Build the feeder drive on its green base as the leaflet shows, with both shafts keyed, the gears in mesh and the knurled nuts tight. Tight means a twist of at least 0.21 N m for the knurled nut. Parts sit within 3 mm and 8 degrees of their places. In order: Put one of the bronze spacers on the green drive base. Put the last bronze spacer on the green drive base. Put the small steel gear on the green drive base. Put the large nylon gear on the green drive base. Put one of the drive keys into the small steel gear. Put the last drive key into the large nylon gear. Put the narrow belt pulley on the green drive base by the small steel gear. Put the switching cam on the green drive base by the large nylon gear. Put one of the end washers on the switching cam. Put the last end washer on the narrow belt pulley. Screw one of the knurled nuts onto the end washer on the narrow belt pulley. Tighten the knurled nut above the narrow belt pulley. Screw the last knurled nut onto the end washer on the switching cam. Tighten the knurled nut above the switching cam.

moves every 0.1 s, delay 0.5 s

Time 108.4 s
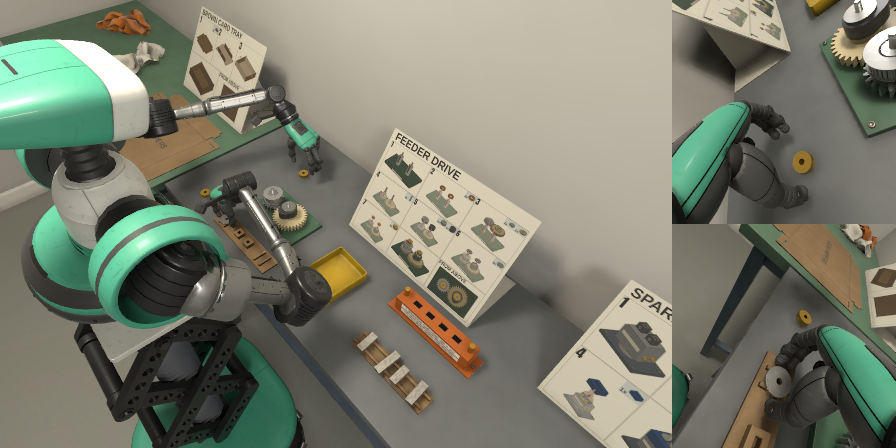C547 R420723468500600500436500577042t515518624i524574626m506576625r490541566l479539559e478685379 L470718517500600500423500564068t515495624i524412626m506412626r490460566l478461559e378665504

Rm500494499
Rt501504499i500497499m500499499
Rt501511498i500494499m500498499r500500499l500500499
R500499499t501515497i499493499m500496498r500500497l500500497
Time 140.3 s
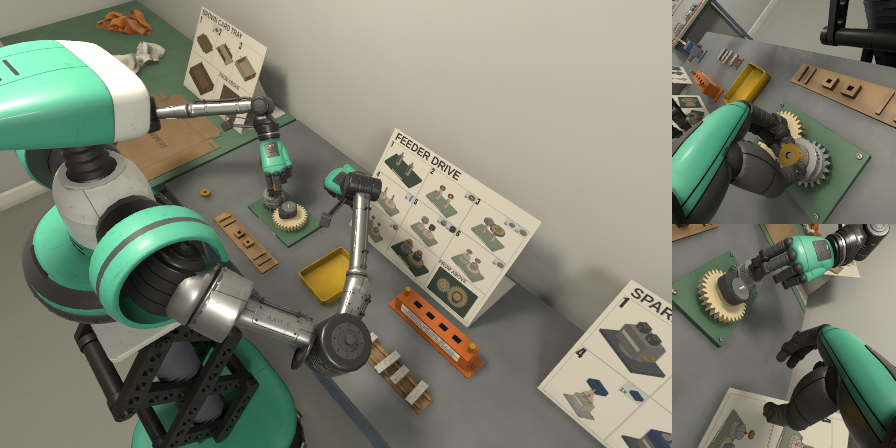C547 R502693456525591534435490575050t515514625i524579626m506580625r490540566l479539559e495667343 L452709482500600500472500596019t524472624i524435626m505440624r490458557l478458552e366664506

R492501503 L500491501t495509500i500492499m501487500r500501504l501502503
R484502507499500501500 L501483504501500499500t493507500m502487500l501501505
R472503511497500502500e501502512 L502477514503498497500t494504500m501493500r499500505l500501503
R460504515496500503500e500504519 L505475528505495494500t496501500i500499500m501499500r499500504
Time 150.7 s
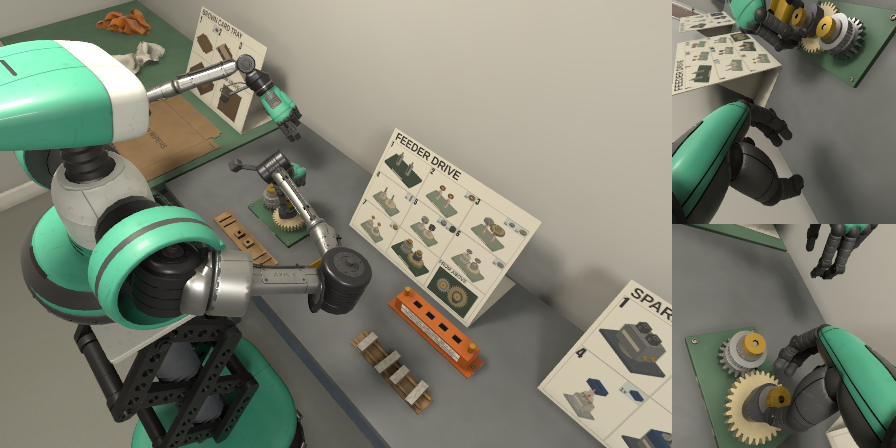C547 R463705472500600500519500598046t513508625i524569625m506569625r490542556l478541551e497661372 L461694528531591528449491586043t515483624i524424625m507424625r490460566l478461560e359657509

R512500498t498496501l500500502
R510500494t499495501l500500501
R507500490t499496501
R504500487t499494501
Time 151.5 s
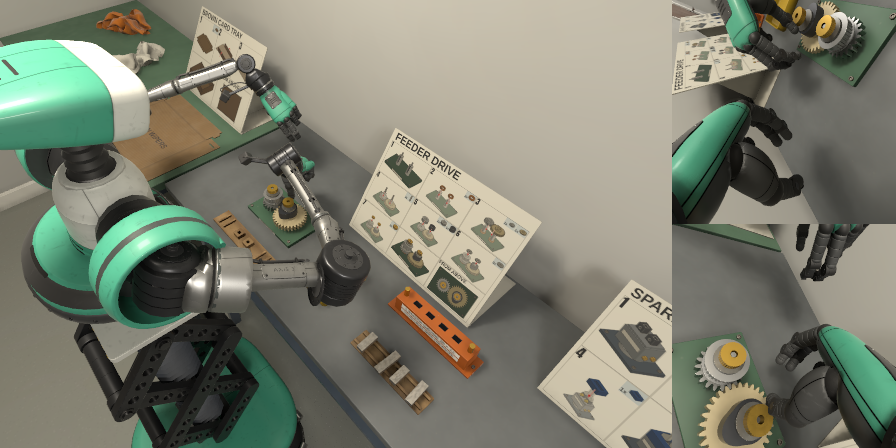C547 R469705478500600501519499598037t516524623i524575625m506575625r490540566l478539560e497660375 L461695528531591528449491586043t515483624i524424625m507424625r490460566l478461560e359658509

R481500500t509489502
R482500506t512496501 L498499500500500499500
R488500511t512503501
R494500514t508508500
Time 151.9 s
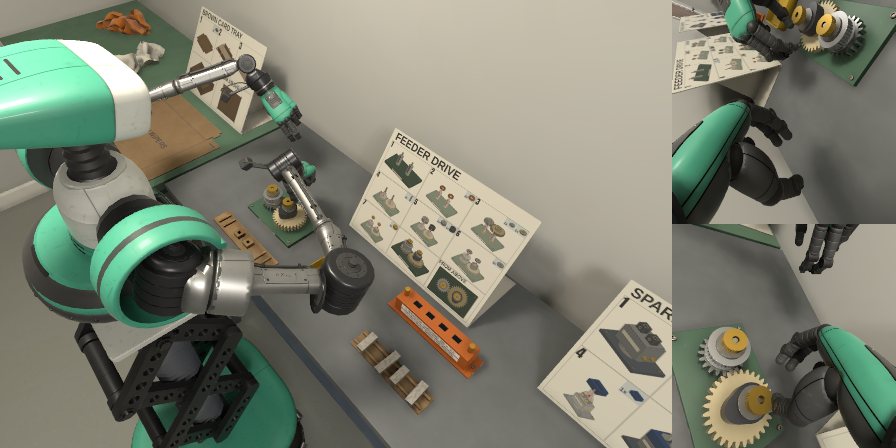C547 R469705473500600501519499598036t509525623i524575625m506575625r490540566l478539560e498660370 L461695528531591528449491586043t515483624i524424625m507424625r490460566l478461560e360658509

R501500514t503510500
R507500512t500509499
R510500508t498507499
R512500504t496505499e502495500
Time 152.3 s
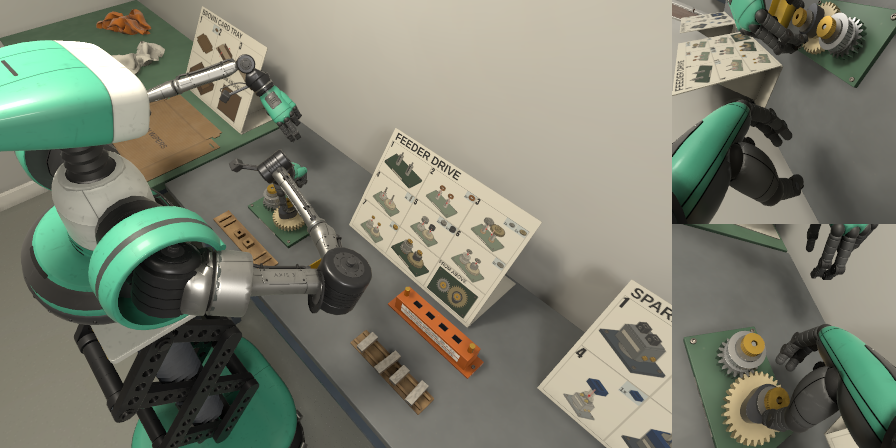C547 R463705473500600500518500598054t515506625i524575625m506575625r490540566l478539560e497661372 L461694528532591528449492586043t515483624i524424625m507424625r490460566l478461560e359658509

R513500498t495503500
R512500494t495501500
R508500489t495498500
R503500487t496496500
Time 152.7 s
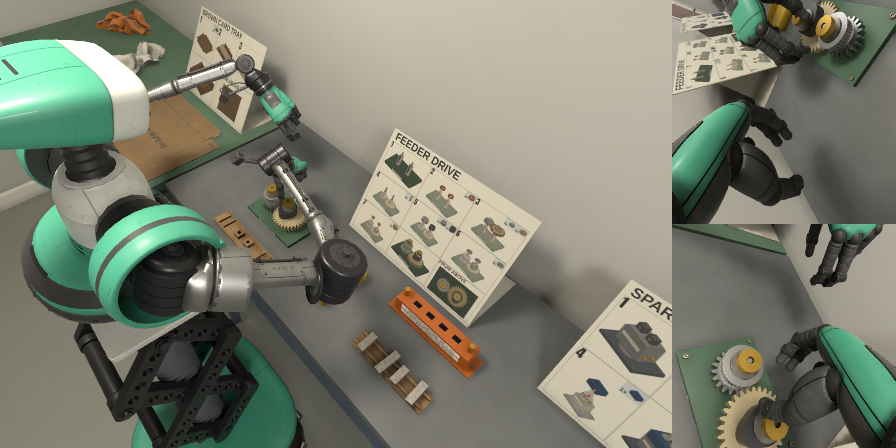C547 R464705478500600500519500598043t522517625i524575625m506575625r490540566l478539560e495661377 L461695528532591528449492586043t515483624i524424625m507424625r490460566l478461560e359658509

R499501485t496493501
R493501486t498490502
R488501489t501488502
R484501494t504488502
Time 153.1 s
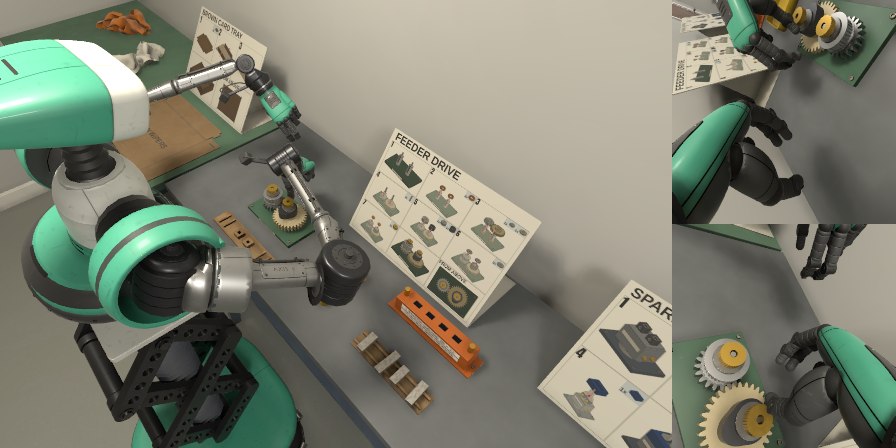C547 R469705478500600500519500598037t517524624i524575625m506575625r490540566l478539560e497660375 L461695528532591528449492586043t515483624i524424625m507424625r490460566l478461560e359658509

R482500500t509490501
R483500505t512496501
R487500511t514503501
R493500515500500500500t511509500
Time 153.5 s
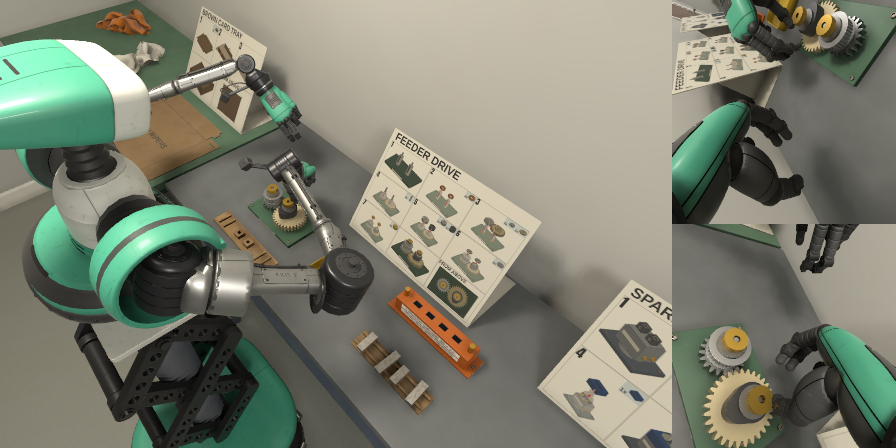C547 R469705473500600501519499598037t508524623i524575625m506575625r490540566l478539560e498660370 L461695528532591528449492586043t515483624i524424625m507424625r490460566l478461560e359658509

R500499515t506513500
R506499513t501512499
R510500508t497508499
R512500503t495503500
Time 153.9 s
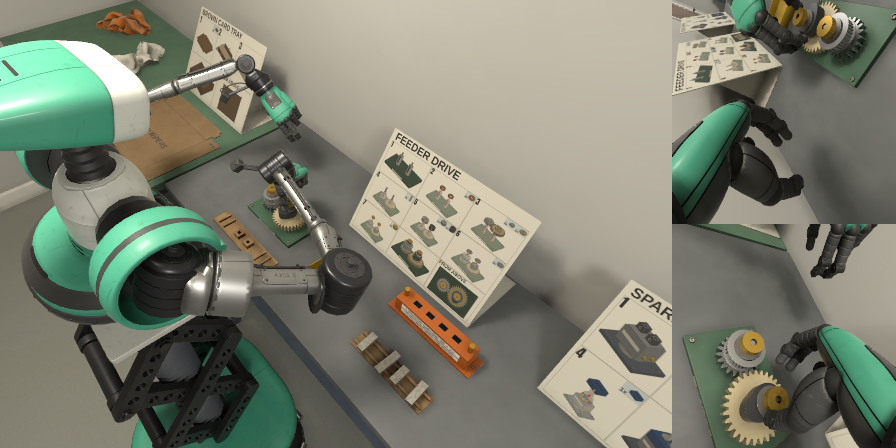C547 R464706472500600500518500598055t513506625i524575625m506575625r490540566l478539560e497661372 L461694528532591528449492586043t515483624i524424625m507424625r490460566l478461560e359658509

R512500498t495499500
R511500494t495497500
R508501490t495496500e505496489
R504501487t496494501
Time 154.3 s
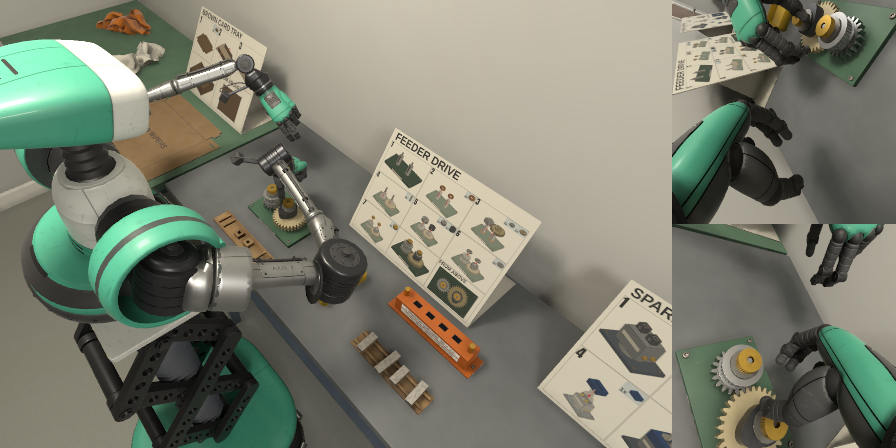C547 R464706478500600500518500598042t521519624i524575625m506575625r490540566l478539560e495661377 L461695528532591528449492586043t515483624i524424625m507424625r490460566l478461560e359658509

R499501485t497492501
R493501485t499490501
R488501489t502489501
R484501494t504489501
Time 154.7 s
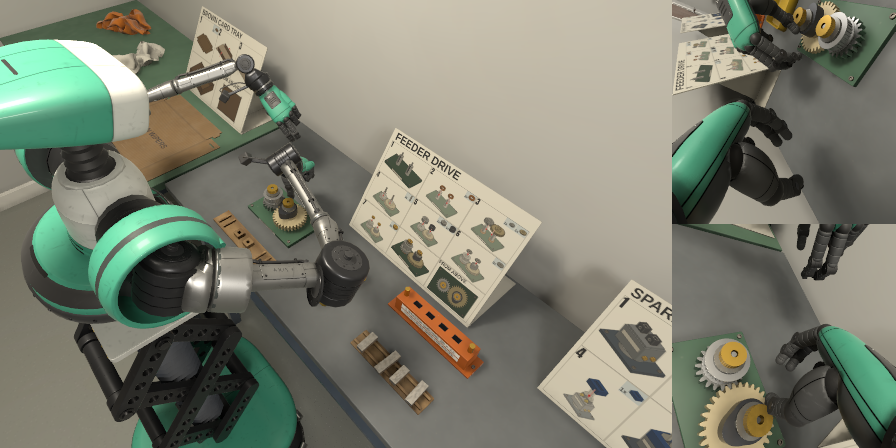C547 R469705478500600500518500598037t517524624i524575625m506575625r490540566l478539560e496661375 L461695528532591528449492586043t515483624i524424625m507424625r490460566l478461560e359658509

R482500500t508492502
R483500506t511498501
R487500511t512504501
R493500514t510510501
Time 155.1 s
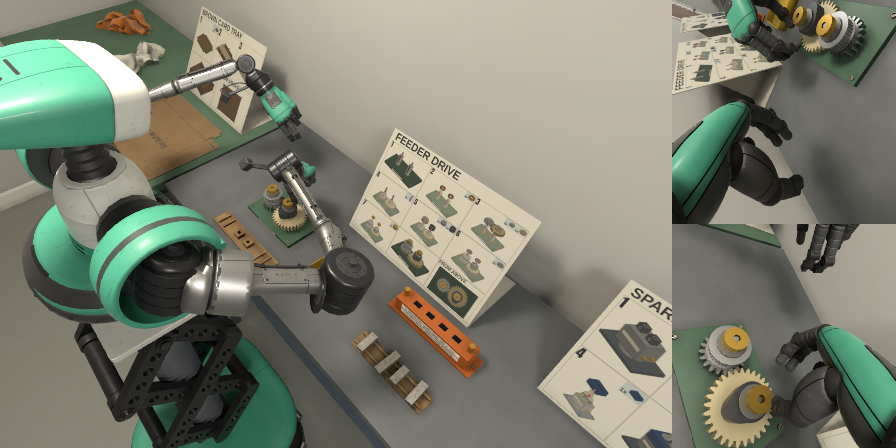C547 R469706472501600500518500598039t508522623i524575625m506575625r490540566l478539560e498660370 L461695528532591528449492586043t515483624i524424625m507424625r490460566l478461560e359658509

R500499515t506514500
R506499513t501513499
R510500508t498509499 L501500500
R512500503t496504499
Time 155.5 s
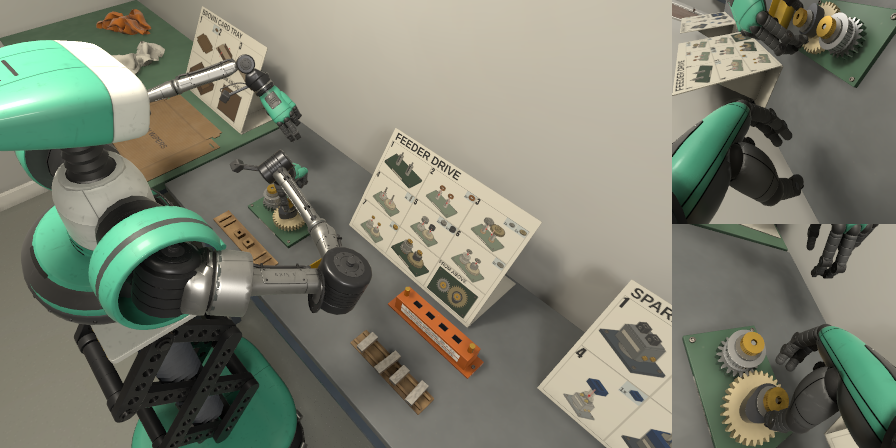C547 R464706473500600500518500598056t512505624i524575625m506575625r490540566l478539560e497661372 L461694528532591528449492586043t515483624i524424625m507424625r490460566l478461560e359658509

R513500498t495500500
R511500494t495498500
R508500490t495496501
R503500487t496494501
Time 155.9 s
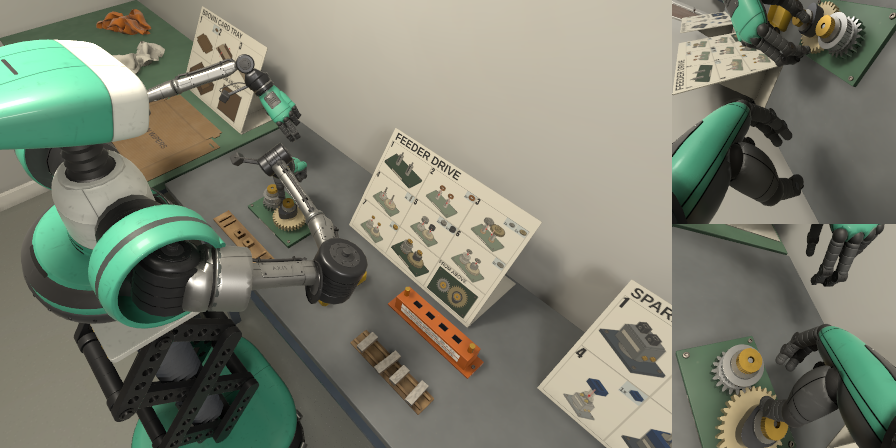C547 R464706478500600500518500598042t521519624i524575625m506575625r490540566l478539560e495661377 L461695528532591528449492586043t515483624i524424625m507424625r490460566l478461560e359658509

R498501485t497492501
R493501486t499490501e503498491
R488501489t502488501
R485501493t505488501
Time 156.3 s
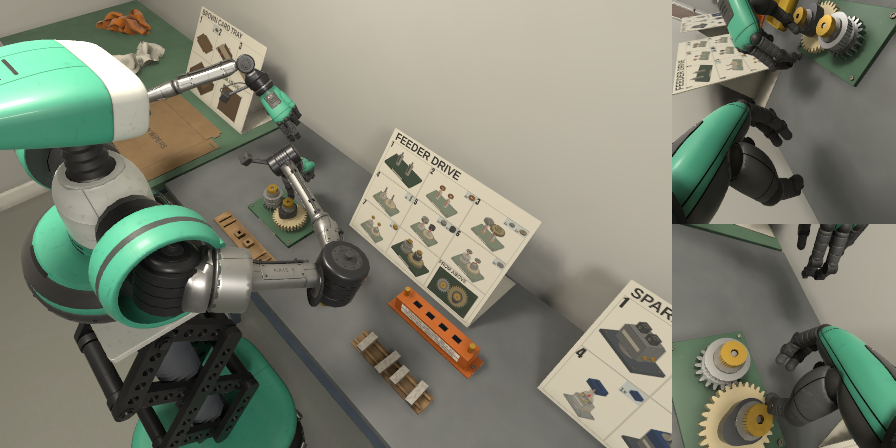C547 R469706478500600500518500598037t517524624i524575625m506575625r490540566l478539560e496661375 L461695528532591528449492586043t515483624i524424625m507424625r490460566l478461560e359658509

R487501497t509492501
Rt511497501
Rt510503501
Rt509506500
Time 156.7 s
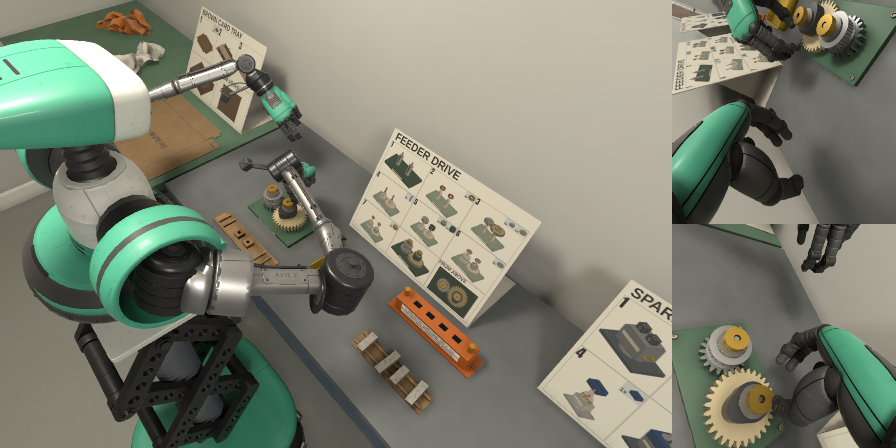C547 R469706473501600500518500598038t508522624i524575625m506575625r490540566l478539560e498660370 L461695528532591528449492586043t515483624i524424625m507424625r490460566l478461560e359658509

Rt507509500
Rt505511500
R498499501t503512500
Rt502514499
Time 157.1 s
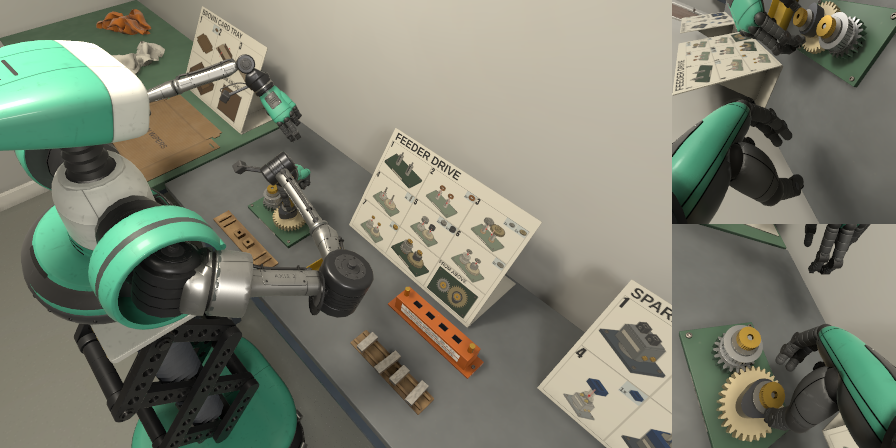C547 R466706471500600500518500598052t513508624i524575625m506575625r490540566l478539560e498661370 L461694528532591528449492586043t515483624i524424625m507424625r490460566l478461560e359658509

R497499503t501515499
R493500506t501516498
R491500510t501517498
R493499514t500518498
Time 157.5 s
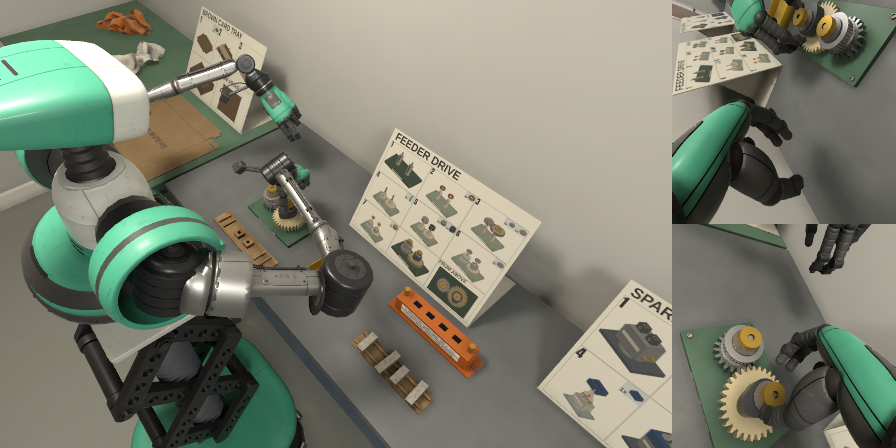C547 R466706471500600500518500598051t518509625i524575625m506575625r490540566l478539560e498661370 L461694528532591528449492586043t515483624i524424625m507424625r490460566l478461560e359658509

R498499516t498517498
R504499515t495512498
R507500511t496504499
R510500506t498493501
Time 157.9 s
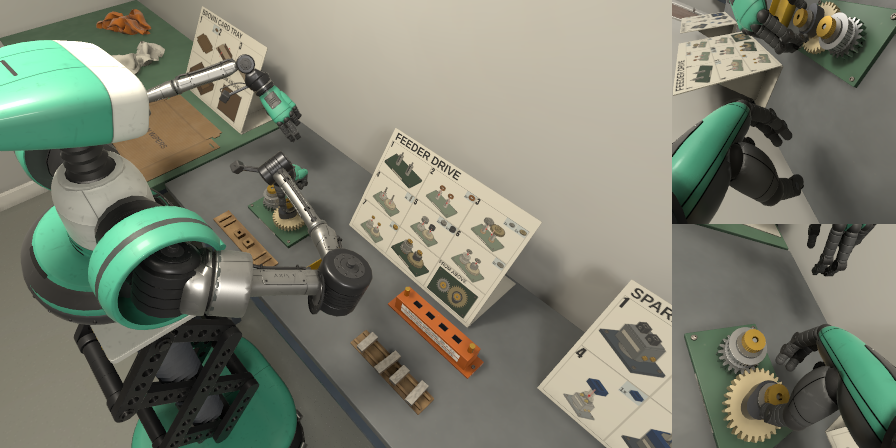C547 R463706472500600500518500598049t518512625i524575625m506575625r490540566l478539560e497661371 L461694528532591528449492586043t515483624i524424625m507424625r490460566l478461560e359658509

R511500501t499489502
R512499497
R510499493t500495501
R507501489t498494500
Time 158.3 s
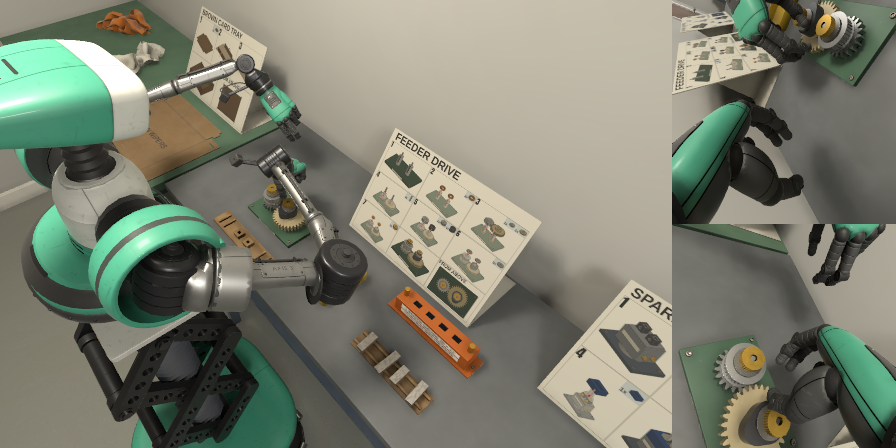C547 R463706478500600500518500598031t517530623i524575625m506575625r490540566l478539560e496661376 L461695529532591528449492586043t515483624i524424625m507424625r490460566l478461560e359658509

R502501486t498493500
R497501484t498490501
R491501486t500487502
R486502490t503485502
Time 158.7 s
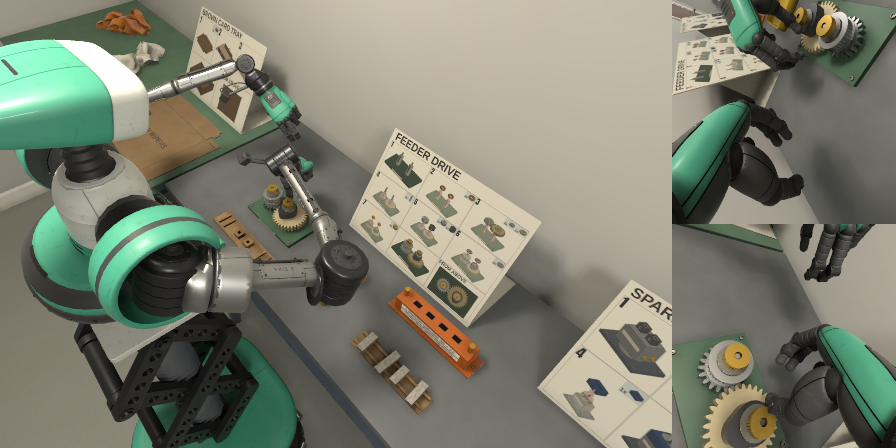C547 R468706478500600500518500598037t517523624i524575625m506575625r490540566l478539560e496661376 L461695528532591528449492586043t515483624i524424625m507424625r490460566l478461560e359658509

R483502495t506486502e499500502
R482501501t511491501
R484499507t512499501
R489500512t510505500
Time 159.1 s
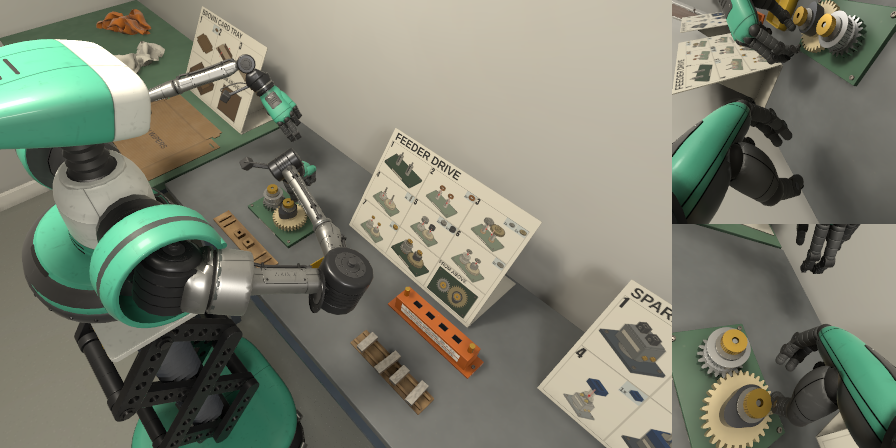C547 R470706473500600501518499598035t511526623i524575625m506575625r490540566l478539560e497661371 L461695528532591528449492586043t515483624i524424625m507424625r490460566l478461560e359658509

R497500514t506509500
R503500514t502509500
R507499511t499508500
R511499506t497506499
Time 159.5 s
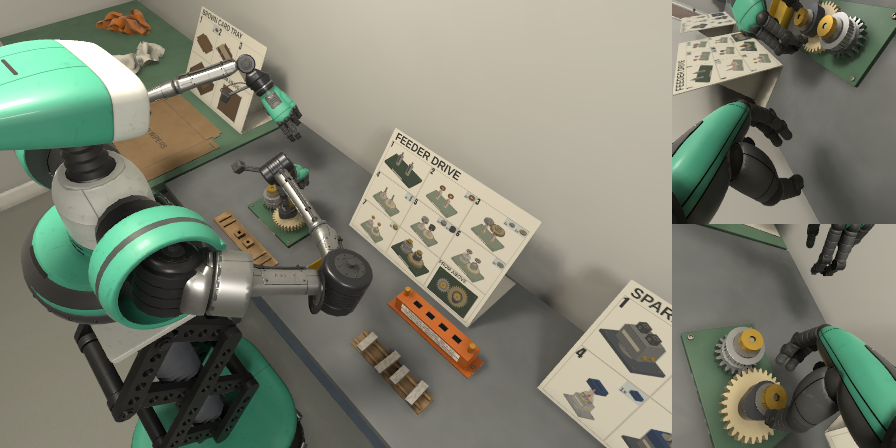C547 R464706472500600500518500598054t512506625i524575625m506575625r490540566l478539560e497661371 L461694528532591528449492586043t515483624i524424625m507424625r490460566l478461560e359657509

R513500501t495504499
R513500497t494502500
R511501493t494499500
R508501488t494497500
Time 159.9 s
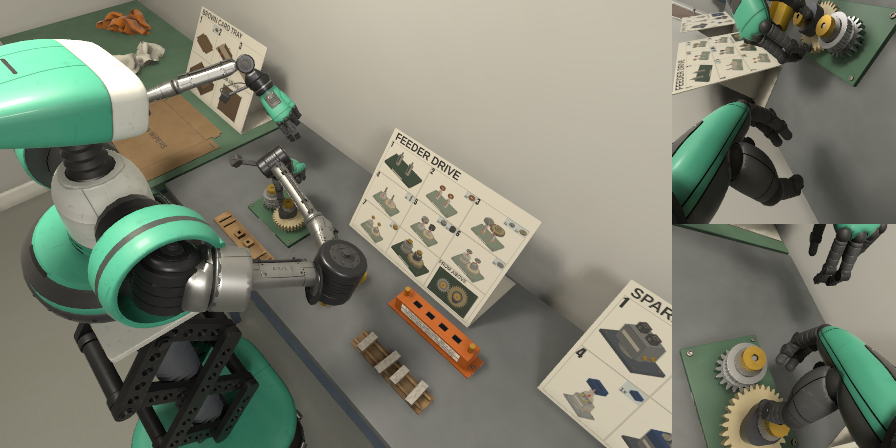C547 R463706478500600500518500598046t521515625i524575625m506575625r490540566l478539560e495661376 L461695528532591528449492586043t515483624i524424625m507424625r490460566l478461560e359657509

R502501485t495495500
R497501485t497492501
R491501487t499489502
R487501490t502488502
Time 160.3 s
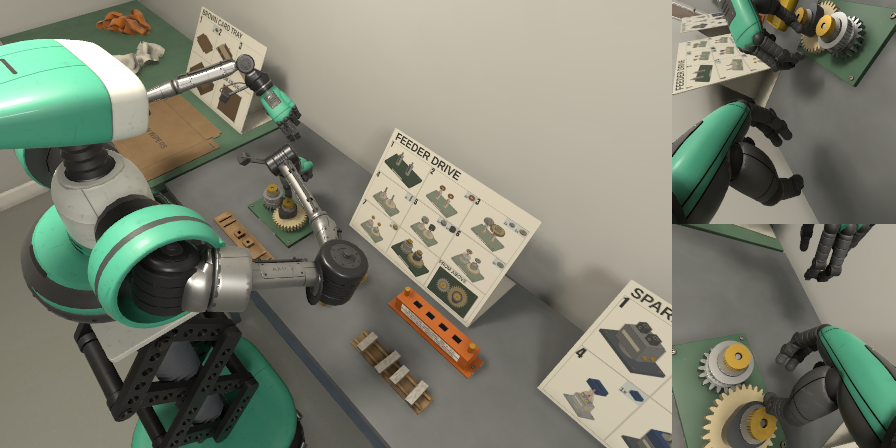C547 R468706478500600500518500598038t518523624i524575625m506575625r490540566l478539560e496661376 L461695528532591528449492586043t515483624i524424625m507424625r490460566l478461560e359657509

R483501495t506488502
R482500502t510492501
R484500507t513498501e497500513
R489500512t513505501
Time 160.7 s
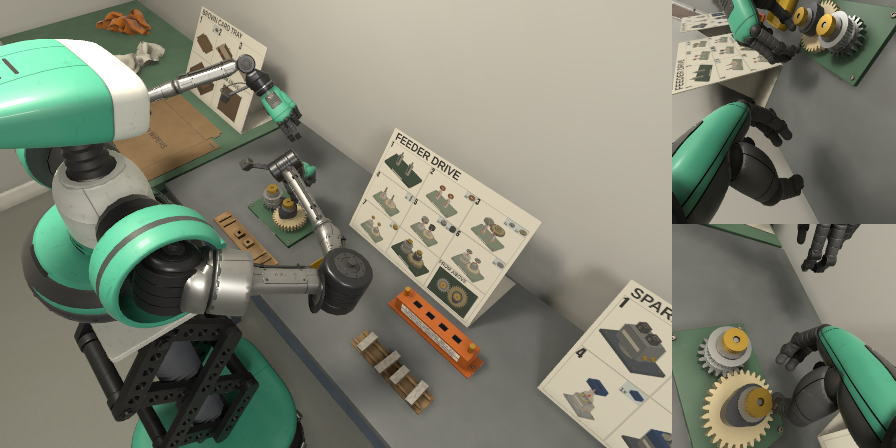C547 R469706473500600500518499598035t510525623i524575625m506575625r490540566l478539560e497661371 L461695528532591528449492586043t515483624i524424625m507424625r490460566l478461560e359657509

R495499515t509510500
R502499515t504513500
R507500512t500511499
R511500506t497507499
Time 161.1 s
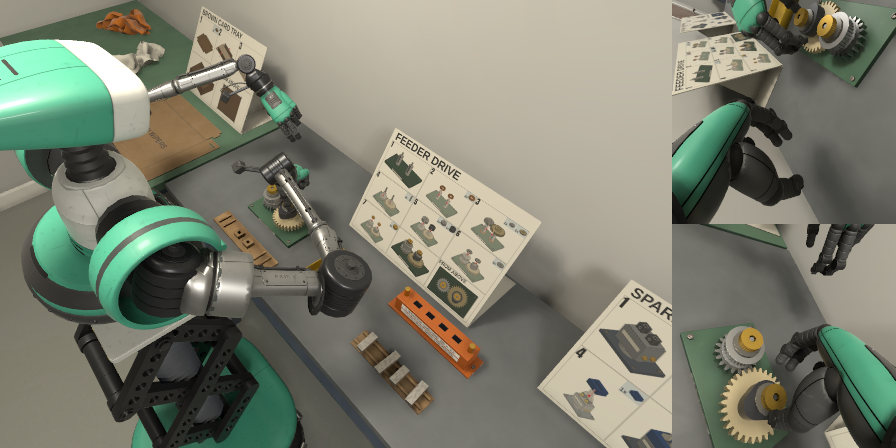C547 R464707472500600500518500598054t509507624i524575625m506575625r490540566l478539560e497662371 L461694528532591528449492586043t515483624i524424625m507424625r490460566l478461560e359657509

R512500501t496503500
R512500497t495500500
R511500493t495498500
R507500488t494495500
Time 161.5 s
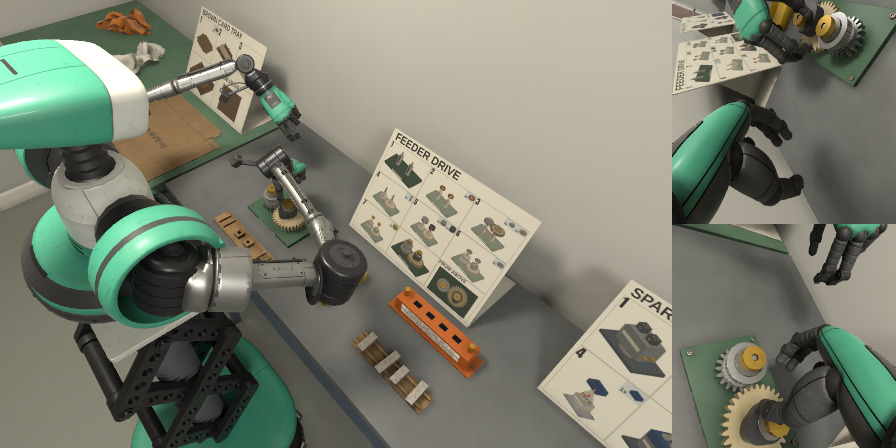C547 R463707478500600500518500598044t521516625i524575625m506575625r490540566l478539560e495661376 L461695528532591528449492586043t515483624i524424625m507424625r490460566l478461560e359658509

R502501486t495493501
R497501485t497491501
R491501486t500489502
R486501490t503487502
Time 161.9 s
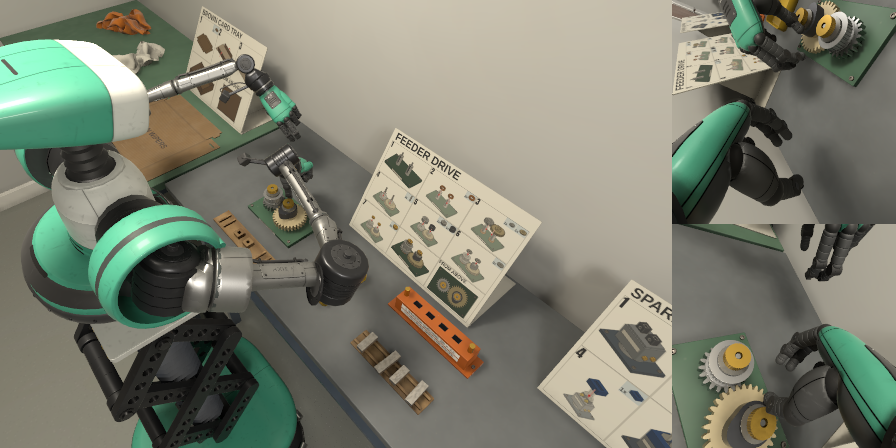C547 R468706478500600500518500598037t518524624i524575625m506575625r490540566l478539560e496661376 L461695528532591528449492586043t515483624i524424625m507424625r490460566l478461560e359658509

R485501494t506487502
Rt510487502
R490500498t514490501
Rt514498501
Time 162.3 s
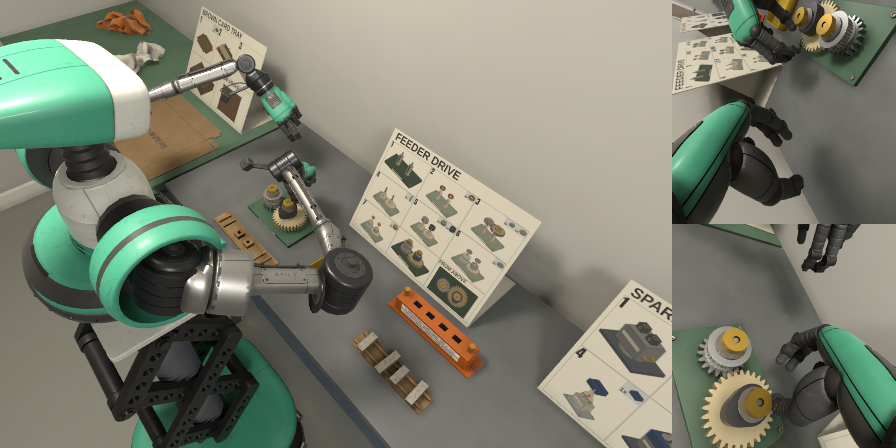C547 R469706473500600500518500598035t510525623i524575625m506575625r490540566l478539560e497661371 L461695528532591528449492586043t515483624i524424625m507424625r490460566l478461560e359658509

Rt510503500
Rt505506500
Rt502507500
Rt500509500
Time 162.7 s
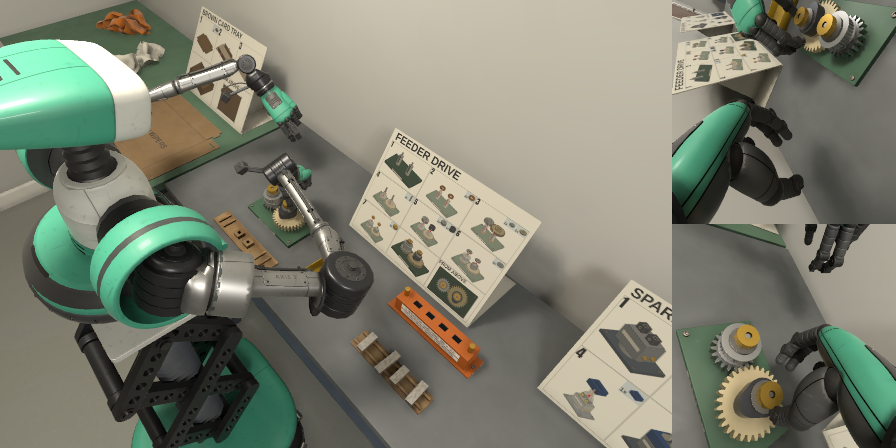C547 R467707471500600500518500598050t508510624i524575625m506575625r490540566l478539560e497661370 L461695528532591528449492586043t515483624i524424625m507424625r490460566l478461560e359658509

Rt499511499
R497500503500501500500t498512499
R494500507t497512499
R494500512t498513499
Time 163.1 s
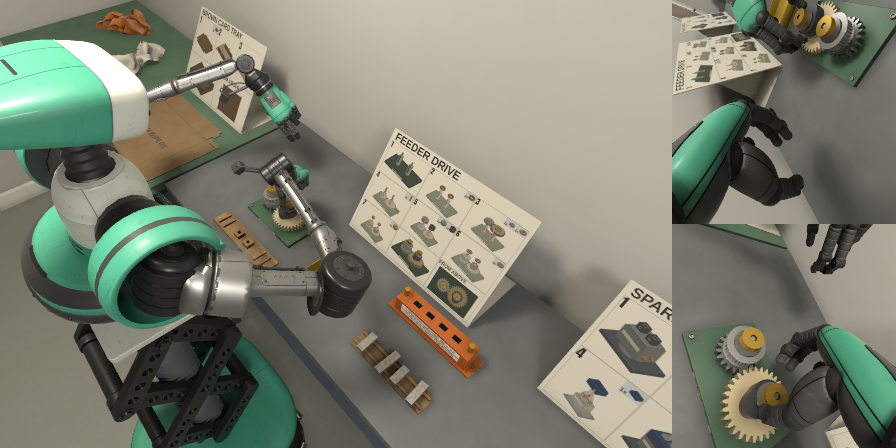C547 R465707471500600500518500598051t520509625i524575625m506575625r490540566l478539560e497662370 L461695528532591528449492586043t515483624i524424625m507424625r490460566l478461560e359658509

R496499515t500516499e497498514
R500499516t499518498e498496513
R506499516t497520498
R511500511t495513498
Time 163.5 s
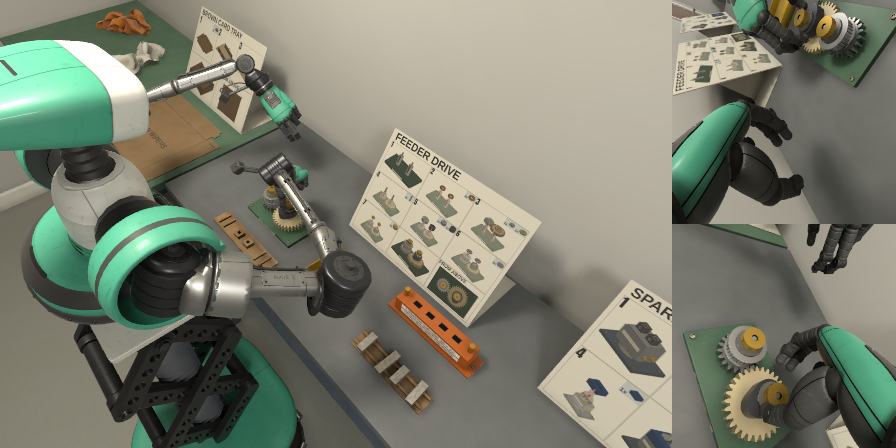C547 R464707471500600500519500598050t517511625i524575625m506575625r490540566l478539560e497662370 L461694528532591528449492586043t515483624i524424625m507424625r490460566l478461560e359658509

R513500505t498500500
R513499499t500492501
R511499495t500490501
R508500491t500493501
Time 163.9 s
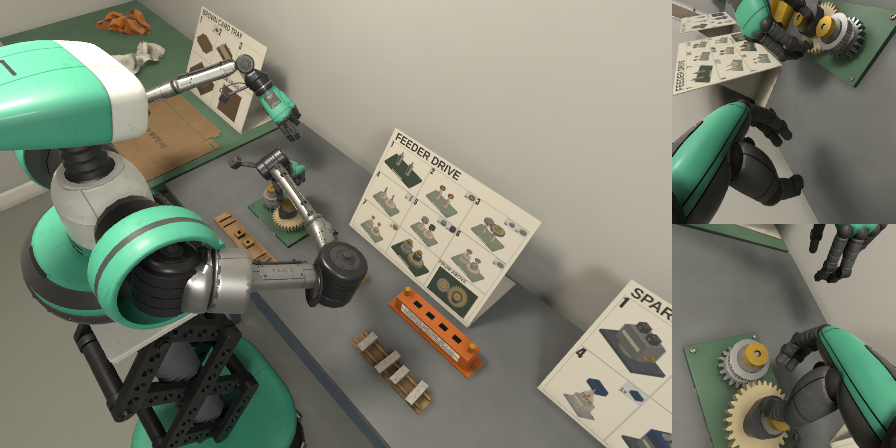C547 R463707477500600500519500598039t519522624i524575625m506575625r490540566l478539560e496662375 L461694528532591528449492586043t515483624i524424625m507424625r490460566l478461560e359658509

R505501488
R500501486t500493501
R494500486t500491501
R489501487t501487502
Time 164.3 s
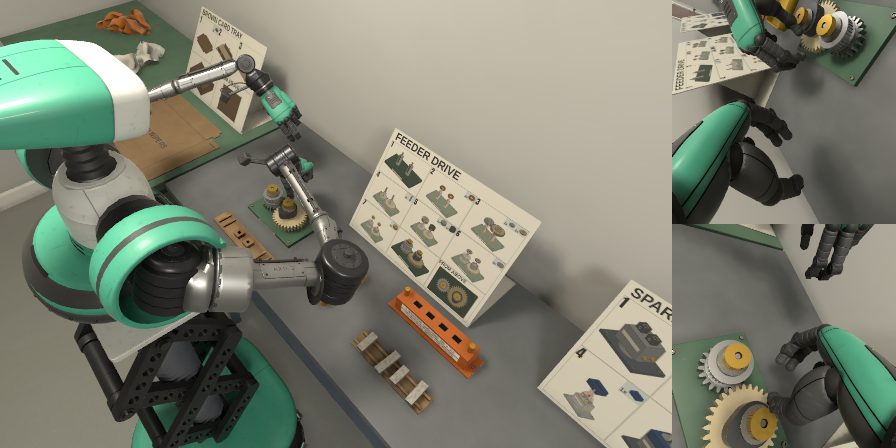C547 R468707478500600500519500598037t515523624i524575625m506575625r490540566l478539560e496661376 L461695528532591528449492586043t515483624i524424625m507424625r490460566l478461560e359658509

R485501490t503483502
R486501494t506482502
Rt510479502
Rt512477503
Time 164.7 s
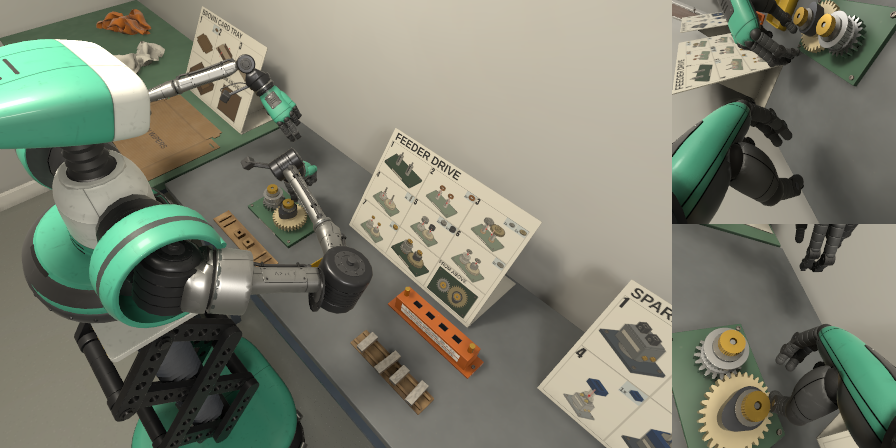C547 R470706474500600501519499598032t514528623i524575625m506575625r490540566l478539560e497661371 L461695529532591528449492586043t515483624i524424625m507424625r490460566l478461560e359658509

Rt514475502
Rt517474502
Rt519474502
R489502493t522475501
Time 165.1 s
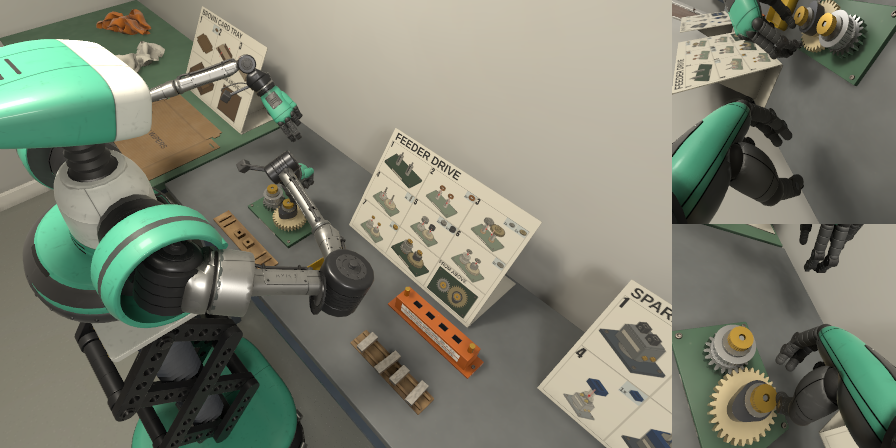C547 R468706472501600500519499598031t506529622i524575625m506575625r490540566l478539560e497661370 L462695529532591528449492586043t515483624i524424625m507424625r490460566l478461560e359658509

R487501485t524478500
R492498483501499500500t513496499
R498500489500492500500t493513501
R501501497499483500500t487517501
